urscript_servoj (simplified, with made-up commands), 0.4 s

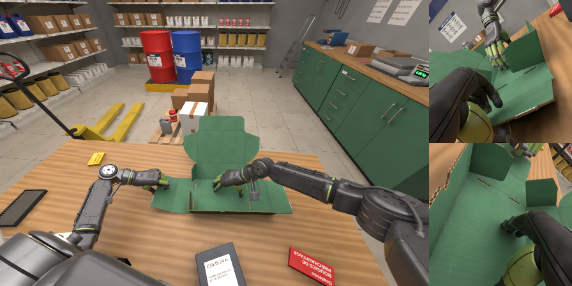R joints 72 13 -101 76 103 -40 -45, 443 85 815, 1 3 -100, -9 100 3, 96, tips 15 -10 122, 21 105 124, 4 106 125, -13 107 121, -28 104 102. L joints -6 29 28 89 94 -93 -83, 356 344 828, 20 -44 -88, -39 79 -48, 12, tips 17 -23 107, 19 -57 108, 6 -43 74, -9 -40 65, -21 -39 59. Torso joints 445. Base. Head 19 42. Camera 98 28 1420, 70 24 -67, 33 -94 0
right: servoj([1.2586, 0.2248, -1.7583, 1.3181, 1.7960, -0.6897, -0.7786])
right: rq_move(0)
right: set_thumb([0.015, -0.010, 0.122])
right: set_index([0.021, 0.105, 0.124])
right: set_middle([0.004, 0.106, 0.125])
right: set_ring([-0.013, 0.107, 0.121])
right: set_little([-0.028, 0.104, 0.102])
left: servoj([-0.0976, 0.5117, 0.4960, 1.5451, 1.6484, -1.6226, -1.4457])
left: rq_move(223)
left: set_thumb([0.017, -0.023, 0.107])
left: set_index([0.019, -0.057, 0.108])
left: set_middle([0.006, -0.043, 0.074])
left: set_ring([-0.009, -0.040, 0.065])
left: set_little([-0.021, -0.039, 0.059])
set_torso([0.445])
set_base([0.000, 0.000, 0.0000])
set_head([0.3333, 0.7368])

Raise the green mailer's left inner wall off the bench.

right: servoj([1.2466, 0.2083, -1.7798, 1.2925, 1.7852, -0.6992, -0.7758])
right: rq_move(26)
right: set_thumb([0.016, -0.008, 0.122])
right: set_middle([0.004, 0.101, 0.127])
right: set_ring([-0.012, 0.107, 0.122])
right: set_little([-0.028, 0.104, 0.103])
left: servoj([-0.0979, 0.5194, 0.5015, 1.5306, 1.6535, -1.6299, -1.4553])
left: rq_move(244)
left: set_thumb([0.017, -0.030, 0.105])
left: set_index([0.020, -0.050, 0.105])
left: set_middle([0.006, -0.043, 0.073])
left: set_ring([-0.009, -0.040, 0.066])
left: set_little([-0.021, -0.039, 0.060])
set_base([0.000, 0.000, 0.0003])
